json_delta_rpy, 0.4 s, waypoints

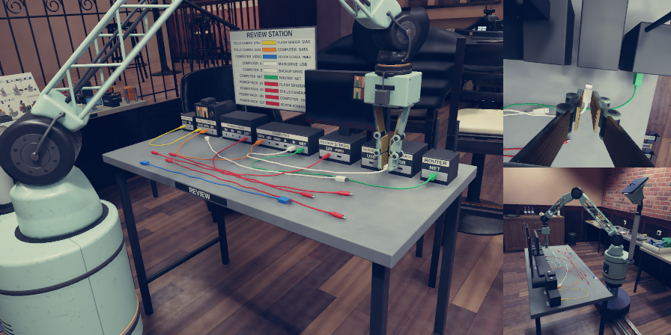R 744 -442 65, 0 1 -100, -5 -100 -1, 16. Base. Camera -251 -874 466, 67 65 -36, 67 -74 -8

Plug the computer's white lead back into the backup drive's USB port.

{"arm": {"position": {"x": 24.9, "y": -11.3, "z": -19.5}, "rotation": {"roll": -0.6, "pitch": -0.2, "yaw": 2.1}, "grip": 0.00}}
